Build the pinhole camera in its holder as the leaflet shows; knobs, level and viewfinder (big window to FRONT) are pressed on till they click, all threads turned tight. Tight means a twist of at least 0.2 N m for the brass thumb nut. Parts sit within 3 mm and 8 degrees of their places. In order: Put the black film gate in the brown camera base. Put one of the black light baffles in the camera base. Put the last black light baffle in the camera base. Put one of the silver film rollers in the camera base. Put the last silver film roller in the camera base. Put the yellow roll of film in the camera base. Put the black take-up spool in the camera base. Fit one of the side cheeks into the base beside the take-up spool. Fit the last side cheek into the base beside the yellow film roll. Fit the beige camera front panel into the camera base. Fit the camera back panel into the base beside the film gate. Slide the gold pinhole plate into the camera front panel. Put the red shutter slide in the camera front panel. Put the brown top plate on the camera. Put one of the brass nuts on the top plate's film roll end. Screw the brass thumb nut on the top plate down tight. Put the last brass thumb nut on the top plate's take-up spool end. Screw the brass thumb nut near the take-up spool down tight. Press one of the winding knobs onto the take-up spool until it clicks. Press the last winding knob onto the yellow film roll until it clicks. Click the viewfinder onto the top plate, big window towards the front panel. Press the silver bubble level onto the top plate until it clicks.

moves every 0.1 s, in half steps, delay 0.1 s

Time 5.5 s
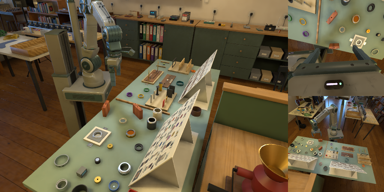C533 R469613457499600500492500400110e428532531

hold
B499500504
B497500513
B494500527
B490500542
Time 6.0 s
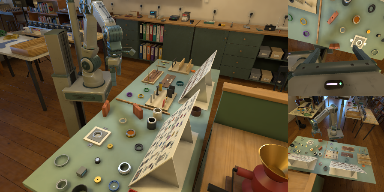C533 R470613458499600500493500400110e428532531

R501500502 B487499554
B485499564
R501500502 B484499571
B482499576
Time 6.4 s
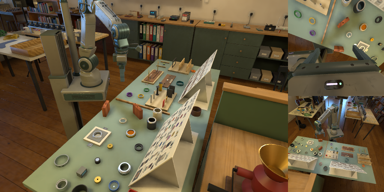C533 R477613471499600500509500400110e424532536

B481499580
R500498500 B481498581
B482498579
B483499573
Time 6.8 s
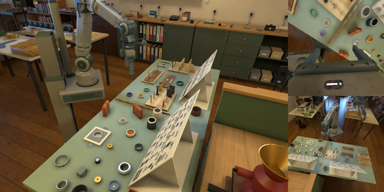C533 R484613490499600500532500405110e418532542

B485499565
B487499556
B489499546
B492499533
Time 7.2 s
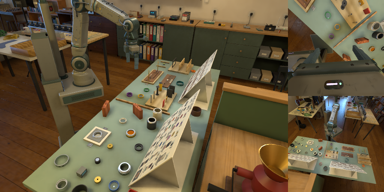C533 R486613507499600500548500412110e412532546

R499500498 B495500519
B500500509
R499502498 B510500510
B524500521
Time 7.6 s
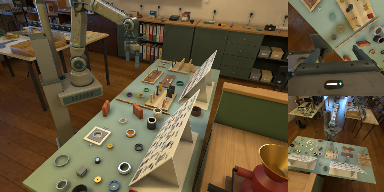C533 R486613511499600500553500415110e410532547

B538501536
R506500504 B549502549
B557503558
B563503562
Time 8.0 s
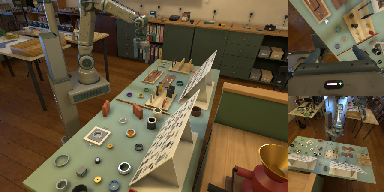C533 R502613532499600500561500421110e420532557

B566504564
B565504563
R499500503 B560503558
B552503548
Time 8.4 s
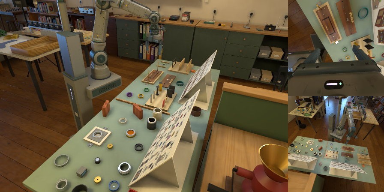C533 R524613571499600500574500433110e438532580

B541502539
R499498496 B529501528
B515501512
R498500494
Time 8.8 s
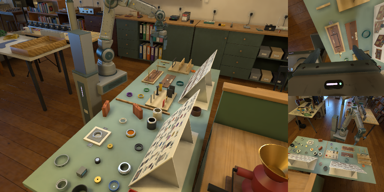C533 R532613595499600499581500441110e447532597

R498500494
hold
hold
R501500502
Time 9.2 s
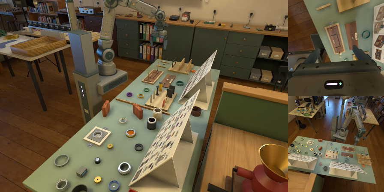C533 R532613594499600499581500441110e448532598

hold
hold
R510496509 B500500500
R521496523500498500500
R538516542500494500500
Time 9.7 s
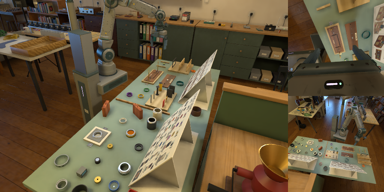C533 R533613595499600500581500441110e448532599

R552538558500492500486
R563552567500492500500
R567554572500492500475
R567556572502492499500
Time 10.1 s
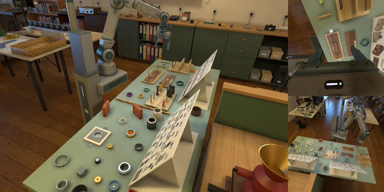C533 R543619605499600499584500445096e459536607

R565556573502490499486
R565556571501490497500
R565556571499490498485
R565556573500492500500
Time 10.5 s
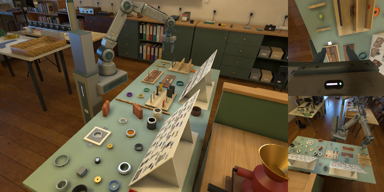C533 R557630620499600500587501451067e473545617

R567556572502492499486
R564556569501492497500
R557556561501492497485
R540550543
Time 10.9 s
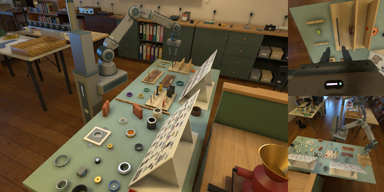C533 R570642635499600499590501456038e487557625

R522542522
R506522506
R500508500500498500500e501506508
R500500500500498500500
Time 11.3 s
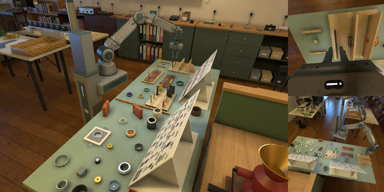C533 R576650641499600500591500458023e493565628

hold
hold
hold
R500514500
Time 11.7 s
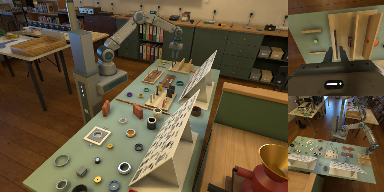C533 R576650641499600500591500459023e493565629

R501530497
R501536497
R500530500
R500518500
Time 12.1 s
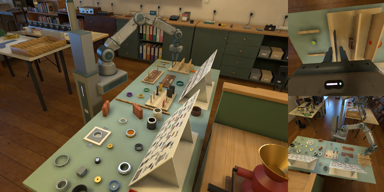C533 R576656641499600500591500459023e494567630

hold
hold
R500498500500500500477
hold
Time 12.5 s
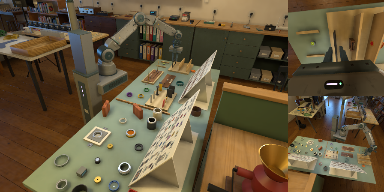C533 R576658641499600500591500459022e495568630

hold
hold
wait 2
R497478499
R496454495
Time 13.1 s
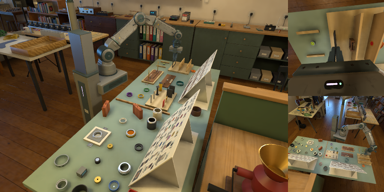C533 R576657641499600500591501459004e495568630

R483434481
R469434460
R452446441
R441462427
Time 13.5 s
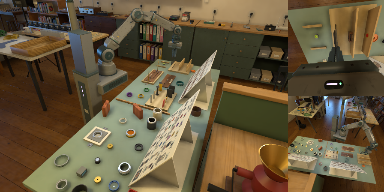C533 R572645635500600500591500459004e490561627

R436478420
R435486417
R435490417
R435492417e448460465
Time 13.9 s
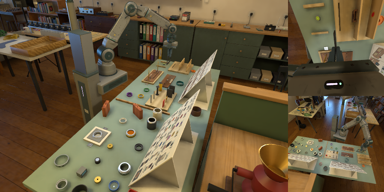C533 R558641619500600500591500459004e479549618

R434492419
R434492419498500501500
R435492417
R435498417
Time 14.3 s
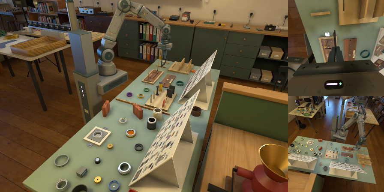C533 R545639602500600500591500459004e469541610

R438510418
R440522424
R454542442
R470556464
